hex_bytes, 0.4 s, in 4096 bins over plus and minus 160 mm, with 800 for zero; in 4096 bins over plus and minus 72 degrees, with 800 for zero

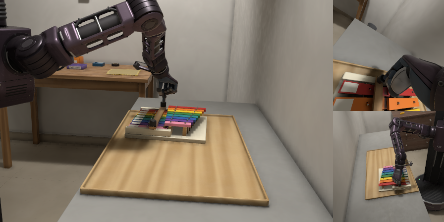R 3 322 1304, 0 100 0, 54 0 84, 0, tips 18 37 67, 15 40 104, 5 37 62, -8 34 55, -19 33 50. Base. Camera 401, 1 27 96, 100 -4 0

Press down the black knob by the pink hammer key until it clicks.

7526B074C7FE807795FFF8008008007FF7DE7F4800800800800800800800800800800800800
